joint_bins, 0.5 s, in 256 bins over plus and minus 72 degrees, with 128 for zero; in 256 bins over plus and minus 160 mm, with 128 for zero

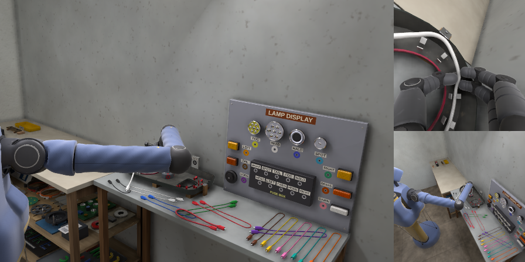R joints -19 86 19 95 -43 13 113, 771 -725 58, 68 31 -66, 72 -39 57, 2, tips 0 -15 158, 15 11 160, -15 9 161. Torso joints 593. Base. Camera -1272 -596 832, 94 -19 -28, -19 -98 4

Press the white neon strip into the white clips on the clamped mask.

127 121 132 128 131 129 129 0 128 128 128 128 128 128 128 128 128 128 128 128 128
